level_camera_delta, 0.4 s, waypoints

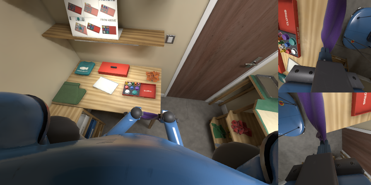R 194 795 229, 4 95 30, 13 -30 94, 3. L -8 795 256, 4 95 30, -13 31 -94, 2. Base. Camera 936, 0 86 51, 100 0 0

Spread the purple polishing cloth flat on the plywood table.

R507519549488500502497 L507519550489500502498 B500500500
